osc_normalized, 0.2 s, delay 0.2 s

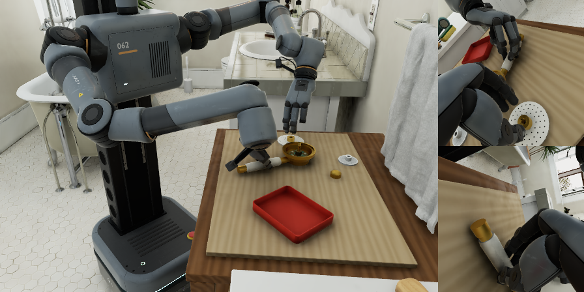R 548 86 34, 7 55 -83, -95 30 11, 14, tips 16 24 123, 24 56 125, 6 54 125, -14 43 56. L 500 253 65, 0 0 -100, -50 87 0, 29, tips 16 -24 123, 26 -70 124, 6 -70 124, -13 -40 65. Camera 1071 -498 490, -68 56 -47, 64 77 -1

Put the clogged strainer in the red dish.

[0.000, 0.000, 0.000, 0.000, 0.000, 0.000, 1.00, 0.000, 0.000, 0.000, 0.000, 0.000, 0.000, 0.000, 0.000, 0.000, 0.000, 0.000, 0.000, 0.175, -0.145, 0.042, 0.000, 0.000, 0.000, 0.55, 0.000, -0.019, 0.000, -0.001, 0.019, 0.000, 0.000, 0.020, 0.000, 0.000, 0.000, 0.000]
